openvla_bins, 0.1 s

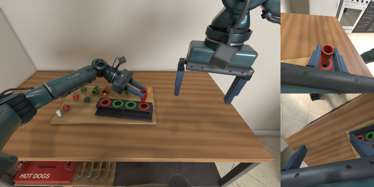R 154 1 321, 0 76 65, -97 -16 19, 110. L 10 -6 550, 87 49 5, -32 64 -70, 30. Base. Camera 482, 0 -76 -65

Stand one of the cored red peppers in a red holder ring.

128 128 128 128 128 128 255 128 129 128 127 127 126 64 128 128 128
